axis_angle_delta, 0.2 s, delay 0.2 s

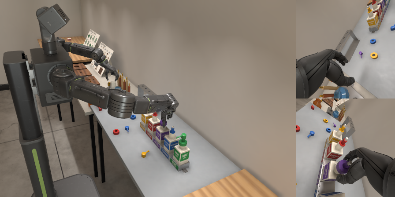R 539 -317 155, -1 -1 -100, 51 86 -2, 45, tips 13 11 105, 20 68 105, 5 68 105, -8 33 55, -18 32 49. L 453 268 204, 0 0 -100, -87 50 0, 45, tips 12 -11 104, 20 -68 105, 5 -68 106, -8 -34 55, -18 -33 50. Base. Camera -46 -1177 829, 43 78 -45, 88 -47 4

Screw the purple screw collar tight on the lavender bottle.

right position: 0.0 0.5 0.0; rotation: 0.02 0.00 1.00 35.7; gripper: 3.5; thumb: 0.0 0.5 0.0; index: 0.0 -0.5 0.0; middle: 0.0 -0.5 0.0; ring: 0.0 0.0 0.0; little: 0.0 0.1 0.1
left position: 0.1 0.0 -0.1; rotation: -0.80 0.59 -0.05 0.1; gripper: 4.5; thumb: 0.0 0.0 0.0; index: 0.0 0.1 0.0; middle: 0.0 0.0 0.0; ring: 0.0 0.0 0.0; little: 0.0 0.0 0.0
